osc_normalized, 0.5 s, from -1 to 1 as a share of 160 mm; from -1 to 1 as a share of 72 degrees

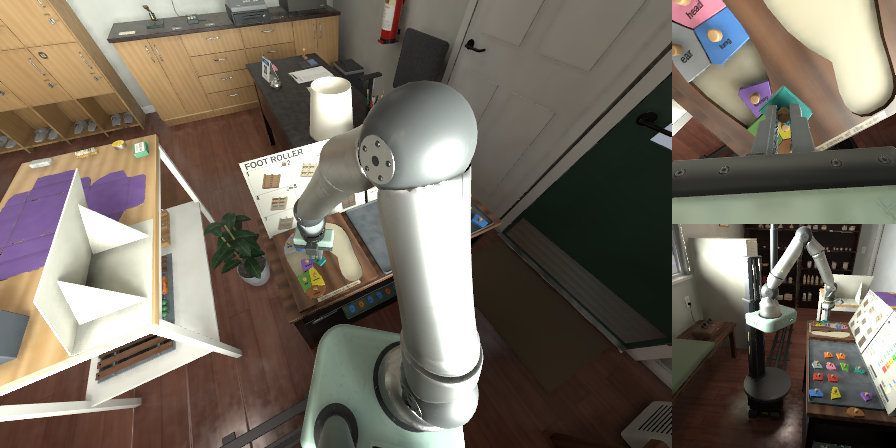R 332 282 92, 0 -1 -100, 6 -100 1, 11. Base. Head 10 54. Camera 5 163 734, 58 10 -81, 17 -99 0

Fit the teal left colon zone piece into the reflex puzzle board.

[-0.129, 0.409, -0.069, 0.003, -0.002, -0.189, 0.99, 0.000, 0.000, 0.000, 0.000, 0.000]
